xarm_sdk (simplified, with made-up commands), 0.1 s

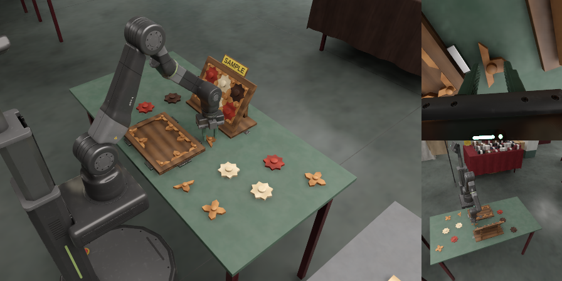R 539 -30 26, 0 0 -100, 94 -34 0, 38. Base. Camera -176 -945 1061, 46 58 -67, 79 -62 0
arm.set_servo_cartesian([538.9, -29.9, 25.7, -179.8, 0.0, 70.1])
arm.set_gripper_position(296)
base.move(0.0, 0.0, 0.0)

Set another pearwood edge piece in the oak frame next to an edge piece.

arm.set_servo_cartesian([538.3, -29.9, 23.4, -179.8, 0.0, 70.1])
